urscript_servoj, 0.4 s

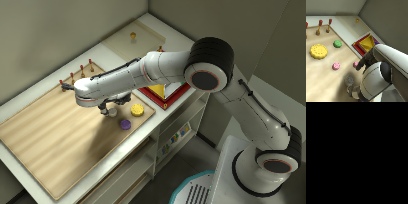R joints -5 39 93 -63 74 103, 656 -84 67, 0 -1 -100, -6 -100 1, 37, tips 21 26 176, 22 107 178, 9 62 106, -14 57 94, -31 55 85. Torso joints 530. Base. Camera 277 496 1044, 19 -55 -81, -92 -38 4
servoj([-0.0879, 0.6777, 1.6214, -1.1023, 1.2869, 1.8021])
rq_move(187)
set_thumb([0.021, 0.026, 0.176])
set_index([0.022, 0.107, 0.178])
set_middle([0.009, 0.062, 0.106])
set_ring([-0.014, 0.057, 0.094])
set_little([-0.031, 0.055, 0.085])
set_torso([0.530])
set_base([0.000, 0.000, 0.0000])

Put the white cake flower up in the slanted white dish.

servoj([-0.0864, 0.6864, 1.6281, -1.0971, 1.2548, 1.8216])
rq_move(186)
set_index([0.021, 0.107, 0.178])
set_little([-0.030, 0.055, 0.085])
set_base([0.000, 0.000, 0.0001])
